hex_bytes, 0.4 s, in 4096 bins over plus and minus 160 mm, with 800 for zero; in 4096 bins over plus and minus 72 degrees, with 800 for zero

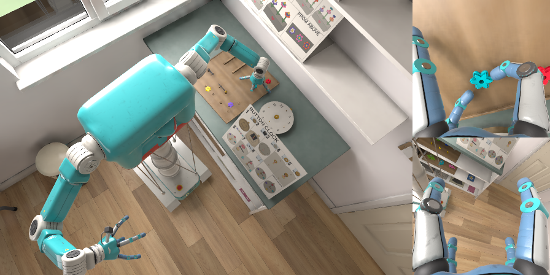R -261 1112 -17, 65 66 37, 34 18 -92, 126, tips 0 -73 123, 72 0 123, 0 72 123, -72 0 123. L 306 1513 831, 0 100 -1, 47 1 88, 38, tips 0 26 111, 94 0 110, 0 -26 111, -95 0 110. Base. Camera 2346, 1 95 32, 100 -1 0

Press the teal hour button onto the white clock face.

8008008008008008000008008008008008008008008008008008008008067FD86C800800800B26800800800800800800800800800800800800800800800
